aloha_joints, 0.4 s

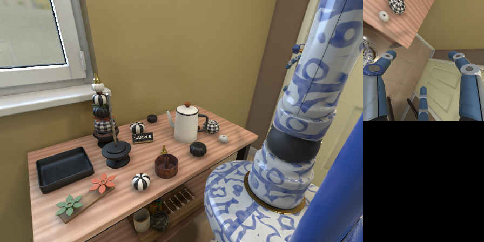R joints 76 -15 -9 124 37 53 -21, 209 -344 1096, 55 -31 -78, 1 -93 38, 118, tips 0 -70 149, 57 33 150, -57 33 150. Torso joints 468. Base. Camera -49 442 1258, 68 -56 -47, -62 -78 4
[1.332, -0.266, -0.159, 2.165, 0.650, 0.931, -0.362, 0.83, 0.000, -0.070, 0.149, 0.057, 0.033, 0.150, -0.057, 0.033, 0.150, 0.468, 0.000, 0.000, 0.000]

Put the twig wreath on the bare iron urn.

[1.228, -0.037, -0.028, 2.100, 0.560, 0.727, -0.299, 0.98, 0.000, -0.078, 0.147, 0.068, 0.039, 0.146, -0.068, 0.039, 0.146, 0.468, 0.000, 0.000, 0.000]
